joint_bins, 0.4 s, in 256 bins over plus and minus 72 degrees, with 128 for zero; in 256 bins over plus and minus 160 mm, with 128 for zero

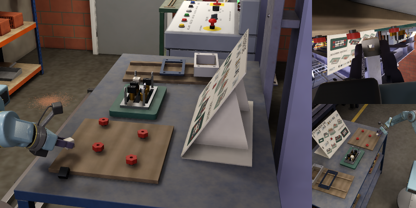R joints 50 57 15 81 37 70 29, 626 -275 50, 56 64 -53, -78 63 -6, 23. Torso joints 502. Base. Camera 1021 -1163 615, -16 89 -43, 98 17 0

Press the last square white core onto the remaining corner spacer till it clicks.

120 115 138 144 134 92 101 1 129 128 128 128
